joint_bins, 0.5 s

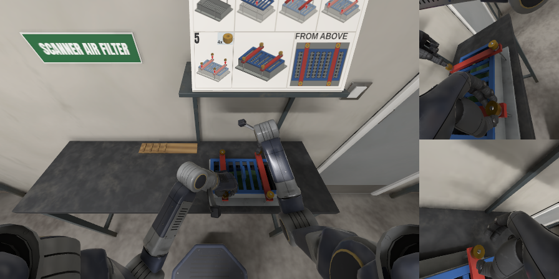R joints 20 30 -32 93 -12 -95 47, 547 -245 131, -1 0 -100, 78 -63 -1, 43, tips 15 18 124, 24 75 125, 6 76 125, -10 40 66, -21 39 60. L joints -60 9 27 110 16 -87 -31, 337 -63 99, 0 0 -100, -38 92 0, 16, tips 13 -29 124, 25 -61 125, 5 -59 125, -10 -43 56, -22 -42 50. Torso joints 687. Base. Head 0 49. Camera 112 -1 685, 66 0 -75, 0 -100 0

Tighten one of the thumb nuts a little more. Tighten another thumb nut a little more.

128 128 128 129 128 127 128 113 128 128 128 128 128 128 128 128 128 128 128 128 128 128 128 125 138 143 120 141 113 91 5 128 128 128 128 128 128 128 128 128 128 128 128 128 128 128 127 128 128 128 128 128
